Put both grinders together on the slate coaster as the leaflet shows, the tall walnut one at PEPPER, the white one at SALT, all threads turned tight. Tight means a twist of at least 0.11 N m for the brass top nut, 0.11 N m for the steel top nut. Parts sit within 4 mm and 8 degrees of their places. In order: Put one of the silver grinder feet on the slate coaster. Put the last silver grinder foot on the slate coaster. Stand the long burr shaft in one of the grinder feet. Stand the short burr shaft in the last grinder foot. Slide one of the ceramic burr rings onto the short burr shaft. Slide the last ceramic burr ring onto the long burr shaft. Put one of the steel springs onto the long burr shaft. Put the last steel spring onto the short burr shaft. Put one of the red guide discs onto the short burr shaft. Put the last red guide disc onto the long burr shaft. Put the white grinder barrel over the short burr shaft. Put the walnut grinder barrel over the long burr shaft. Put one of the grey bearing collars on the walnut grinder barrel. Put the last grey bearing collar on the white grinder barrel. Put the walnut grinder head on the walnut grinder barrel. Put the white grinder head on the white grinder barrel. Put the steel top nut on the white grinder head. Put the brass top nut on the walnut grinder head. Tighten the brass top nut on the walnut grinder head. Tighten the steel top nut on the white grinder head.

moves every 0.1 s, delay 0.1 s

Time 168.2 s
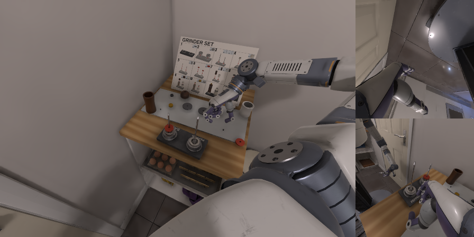C547 R540612350502589455400499493031t516515607i516578608m507544574r490540566l479539559e610540319 L445709216557521421548413512096t515512623i521394624m504394625r487393622l472396602e401623199 E463547

R546535497502484499500
R543534497502485499500
R537530497502487499500
R528523498501490500500
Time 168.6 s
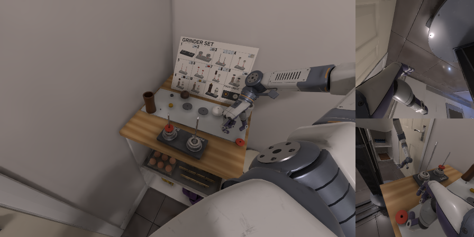C547 R559625349512590459404500472031t516515607i516578608m507544574r490540566l479539559e610541319 L445709216557521421548413512096t515512623i521394624m504394625r487393622l472396602e401623199 E463547

R516513499
hold
hold
hold
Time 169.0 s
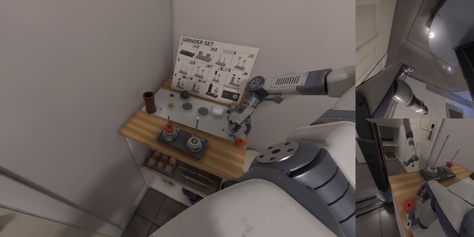C547 R565630348514591460406499466031t516515607i516578608m507544574r490540566l479539559e609543320 L445709216557521421548413512096t515512623i521394624m504394625r487393622l472396602e401623199 E463547

hold
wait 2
R501507497
R503515493
R503519491
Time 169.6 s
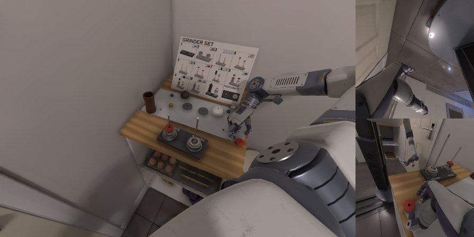C547 R565631348514591460406500466031t516515607i516578608m507544574r490540566l479539559e609543320 L445709216557521421548413512096t515512623i521394624m504394625r487393622l472396602e401623199 E463547

R503516492
R502509495
hold
hold
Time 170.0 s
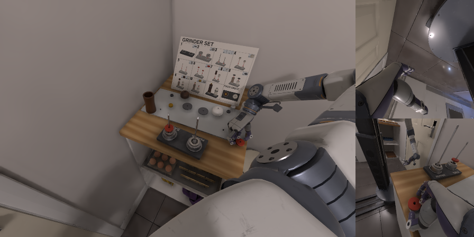C547 R566637345514591460406500466031t516515607i516578608m507544574r490540566l479539559e609544321 L445709216557521421548413512096t515512623i521394624m504394625r487393622l472396602e401623199 E463547

R500500500
hold
R500501500
R500503500
R500505500
R500505500
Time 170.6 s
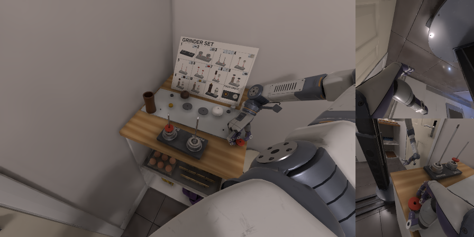C547 R566638345514591460406500466031t516515607i516578608m507544574r490540566l479539559e609544321 L445709216557521421548413512096t515512623i521394624m504394625r487393622l472396602e401623200 E463547

R500500500t499500500
hold
hold
Rt499500500
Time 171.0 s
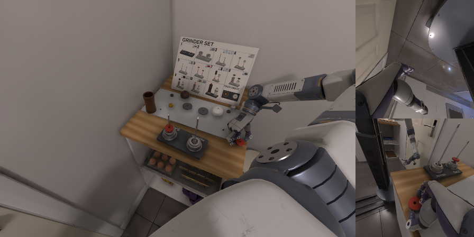C547 R566638345515591460406500466031t516515607i516578608m507544574r490540566l479539559e609544321 L445709216557521421548413512096t515512623i521394624m504394625r487393622l472396602e401623199 E463547

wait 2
Rt500505499i500495500
hold
Ri501495500
Rt501504500i501495500
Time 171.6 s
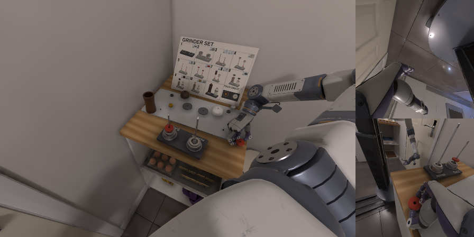C547 R566638345514591460406500466024t516520606i516574608m507544574r490540566l479539559e609544321 L445709216557521421548413512096t515512623i521394624m504394625r487393622l472396602e401623199 E463547

Ri501495500
Ri501495500
Rt500499500i500499499
Rt500502499i500497498m500500498r500501498l500500498
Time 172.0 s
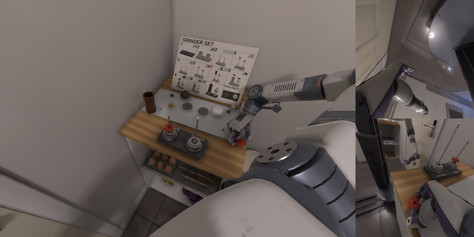C547 R566638345514591460406500466021t517521607i517570608m507544574r490540566l479539559e609544321 L445709216557521421548413512096t515512623i521394624m504394625r487393622l472396602e401623199 E463547

R500501499t500504499i500496498m500500497r500500497
Rm500500497l501500497
Rt500505499i501494499m500500497r500500497
Rm500500497r500500497l501500498
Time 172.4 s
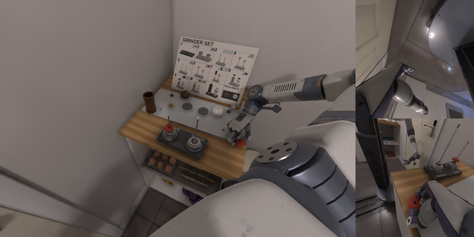C547 R566638345514591460406500466020t517522606i517570607m507544571r490540563l479540557e609544321 L445709216557521421548413512096t515512623i521394624m504394625r487393622l472396602e401623199 E463547

Rm500500497r500500497l500500498
R500501500m500500497r500500497l500500498
hold
Rm500500497r500501497l500501498
hold
Ri501493498m500500497l500501498
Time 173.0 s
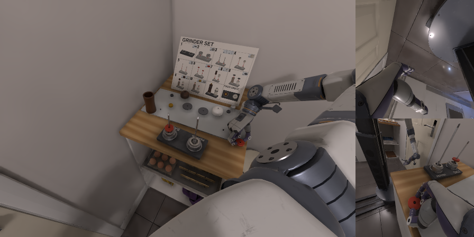C547 R566638345514591460406500466019t517522607i517570608m507544565r491540558l479540553e609544321 L445709216557521421548413512096t515512623i521394624m504394625r487393622l472396602e401623200 E463547

hold
Rm500501498r499501499l500501499
R499490500
R497476500
R490461499t500505498r500502499l500500499
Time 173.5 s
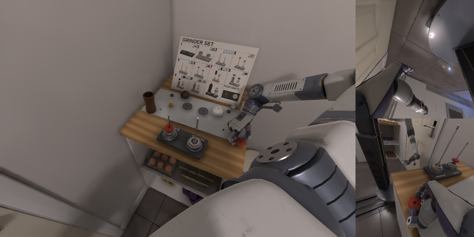C547 R566635345514591460406500466020t517522607i517569608m507545562r490541557l478542552e609544321 L445709216557521421548413512096t515512623i521394624m504394625r487393622l472396602e401623199 E463547

R481454497
R474451497
R472452498
R471453498500499500500
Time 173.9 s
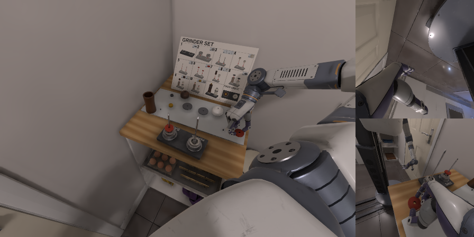C547 R558617344515591461406500465020t516523607i517569608m507545562r490543556l478541551e611536316 L445709216557521421548413512096t515512623i521394624m504394625r487393622l472396602e401623200 E463547

R469454497500497500500
R466456496499494500500
R463459496499490500500
R458463496499487500500
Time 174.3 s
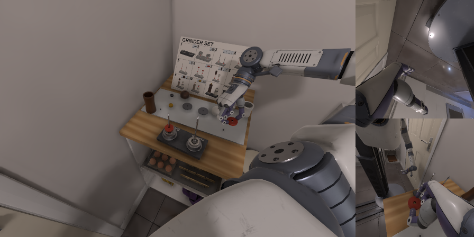C547 R545599343517591462409500460020t516523607i517569608m507545562r490543556l478541551e611536316 L445709216557521421548413512096t515512623i521394624m504394625r487393622l472396602e401623200 E463547

R455468496499485500500
R451476495499485500500
R448486494500487500500
R454497495500490500500
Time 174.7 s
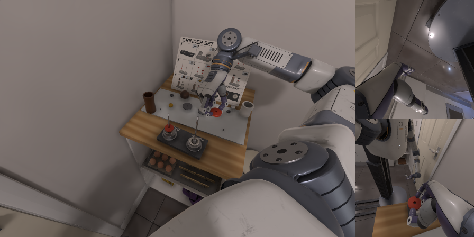C547 R529587341524591465417500444020t516523607i517569608m507545562r490543556l478541551e602557330 L444709216557521421548413512096t515512623i521394624m504394625r487393622l472396602e401623200 E463547

R467507496500493500500
R483509497
hold
R500501500
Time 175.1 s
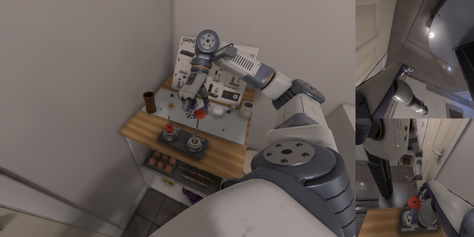C547 R515589339528591468424501435020t516523607i517569608m507545562r490543556l478541551e588572341 L445709216557521421548413512096t515512623i521394624m504394625r487393622l472396602e401623199 E463547

hold
hold
hold
hold
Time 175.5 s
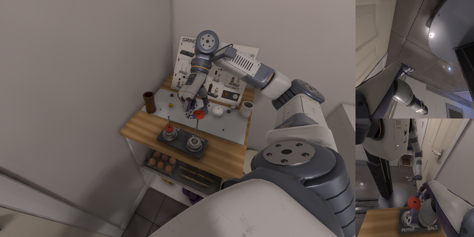C547 R515589340528591468424501436020t516523607i517569608m507545562r490543556l478541551e587572341 L445709216557521421548413512096t515512623i521394624m504394625r487393622l472396602e401623199 E463547

hold
R500502500
R500504500
R500505500
R500504500
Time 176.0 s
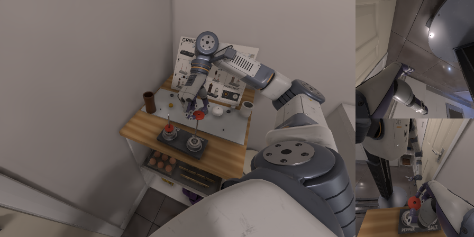C547 R515590340528591468424501435020t516523607i517569608m507545562r490543556l478541551e587572341 L445709216557521421548413512096t515512623i521394624m504394625r487393622l472396602e401623199 E463547

R500504500
R500504500
R500505500
R500504500
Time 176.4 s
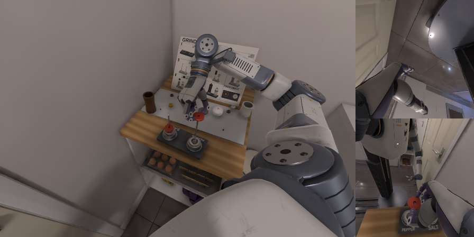C547 R515591340528591468424501436020t516523607i517569608m507545562r490543556l478541551e588573340 L445709216557521421548413512096t515512623i521394624m504394625r487393622l472396602e401623199 E463547

R500503500
hold
hold
hold
R500513500
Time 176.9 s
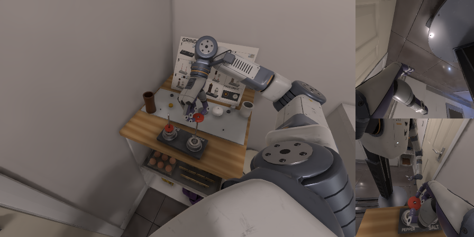C547 R515592340528591468424501436020t516523607i517569608m507545562r490543556l478541551e588573340 L445709216557521421548413512096t515512623i521394624m504394625r487393622l472396602e401623199 E463547

R500526500
R500536500
R500538500
R500539500
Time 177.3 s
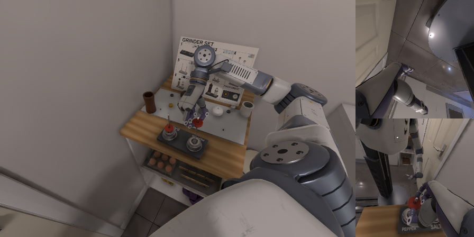C547 R515601340528591468424501435020t516523607i517569608m507545562r490543556l478541551e589575339 L445709216557521421548413512096t515512623i521394624m504394625r487393622l472396602e401623199 E463547

R500538500
R500536499
R500531499e500505498
R500523500
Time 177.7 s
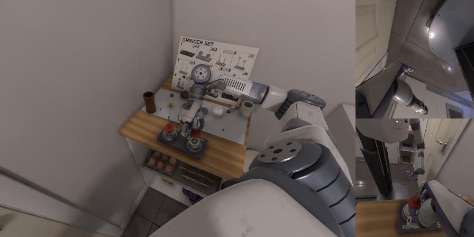C547 R515616339528590468424500436020t516523607i517569608m507545562r490543556l478541551e590578337 L445709216557521421548413512096t515512623i521394624m504394625r487393622l472396602e401623199 E463547

R500514500
R500507500
hold
hold
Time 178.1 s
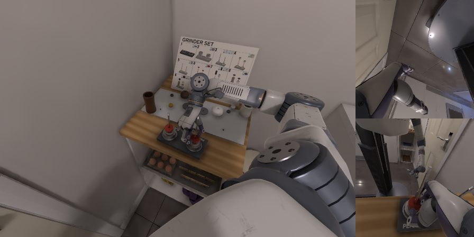C547 R515623339528591468424500436020t517523607i517569608m507545562r490543556l478541551e590579337 L445709216557521421548413512096t515512623i521394624m504394625r487393622l472396602e401623199 E463547

hold
R500500500
hold
hold
hold
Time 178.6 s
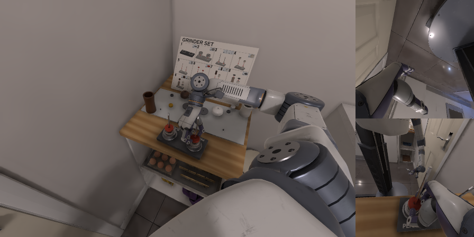C547 R515623340528591468424501436020t517523607i517569608m507545562r490543556l478541551e590579337 L445709216557521421548413512096t515512623i521394624m504394625r487393622l472396602e401623199 E463547

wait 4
Rt499503499i500496499
Rt500501500i500499500
Rt500499500i500501500
Rt500496500i500504500
Rt499494501i500507500m500500501
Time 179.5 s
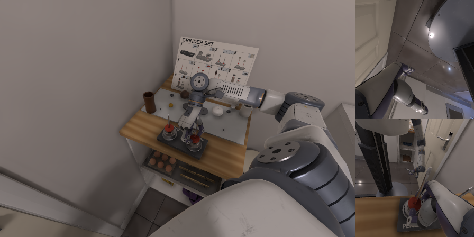C547 R515623339528591468424501435021t517522607i517570608m507545562r490543556l478541551e590579337 L445709216557521421548413512096t515512623i521394624m504394625r487393622l472396602e401623199 E463547

Rt499493501i499508499m500499505r500499502l500499501
Rt499496500m500499506r500498506l501498505
Rm500500506r500498504l500499504
Rm500500506r500498506l501499506
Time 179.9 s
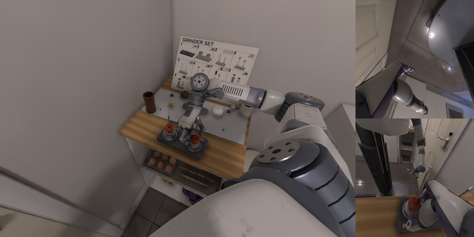C547 R515623339528591468424500436031t516515607i516578607m507544568r490541559l478540554e590579337 L445709216557521421548413512096t515512623i521394624m504394625r487393622l472396602e401623199 E463547

Rm500500505r500499505
R500497500m500499504l501499504
R500484500l500500502
R500468500r500500501
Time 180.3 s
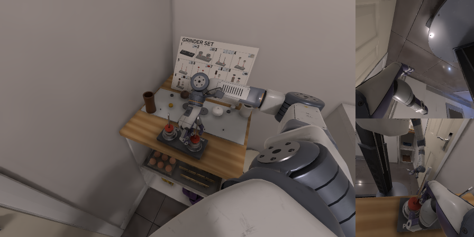C547 R515622339528591468424500435031t516515607i516579607m507544574r490540565l479539559e590579337 L445709216557521421548413512096t515512623i521394624m504394625r487393622l472396602e401623199 E463547

R500455500r500500501
R500448500
R500446500
R500448500
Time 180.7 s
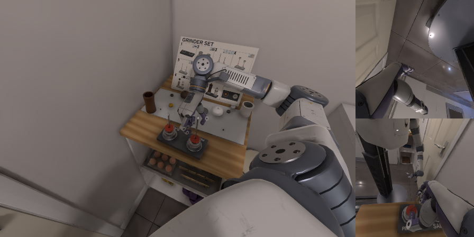C547 R515603339527591468424501435031t516515607i516579607m507543574r490540566l479539559e590575338 L445709216557521421548413512096t515512623i521394624m504394625r487393622l472396602e401623199 E463547

R500457500499499500500
R500467500
R500483500
R500494500
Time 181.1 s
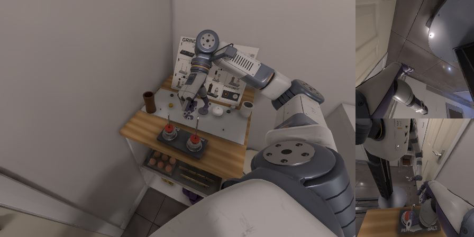C547 R515587339527591468424500435031t516515607i516579607m507543574r490540566l479539559e587573341 L445709216557521421548413512096t515512623i521394624m504394625r487393622l472396602e401623199 E463547

hold
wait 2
Rt500500501i500501503m500500501
Rt501495509i500507512m499502514
Rt502486515i503517517m498513535
